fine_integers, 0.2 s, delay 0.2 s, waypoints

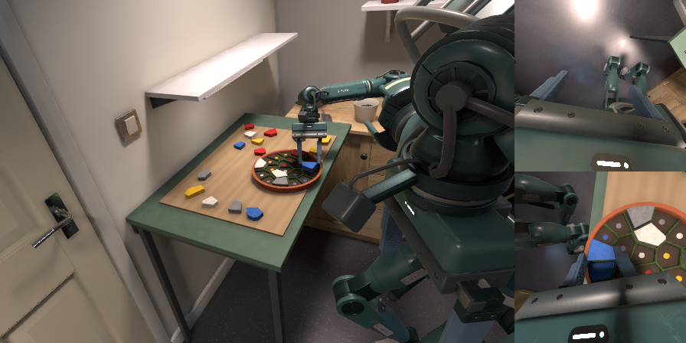R 256 -373 73, 10 54 -83, 98 -18 0, 49. L 284 306 347, 0 0 -100, 0 -100 0, 110. Base. Camera 423 489 626, 1 -83 -55, -99 6 -10
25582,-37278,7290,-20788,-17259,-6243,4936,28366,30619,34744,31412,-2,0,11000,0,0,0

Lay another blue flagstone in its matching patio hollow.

25144,-37077,7249,-20757,-17288,-6161,4324,28415,30570,34725,31408,-8,4,11000,-6,-18,7
